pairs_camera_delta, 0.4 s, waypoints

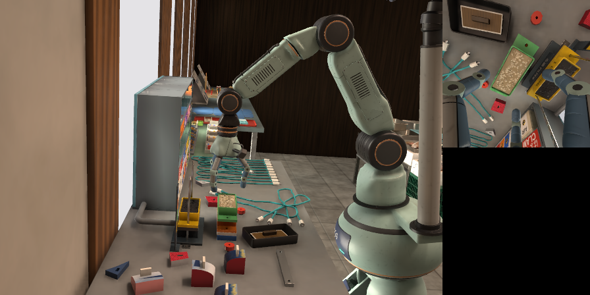R 8 108 1302, -6 97 24, -100 -6 -3, 99, tips 0 -58 147, 50 29 147, -50 29 147. Base. Camera 577, 7 -97 -25

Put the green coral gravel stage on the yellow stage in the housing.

position x=-1 y=+32 z=+8 rotation rx=+0.1 ry=+0.0 rz=+0.0 grip=+1 thumb thumb_x=+0 thumb_y=+1 thumb_z=+0 index index_x=+0 index_y=+0 index_z=+0 middle middle_x=+0 middle_y=+0 middle_z=+0 | base forward=+0 left=+0 turn_left=+0.0
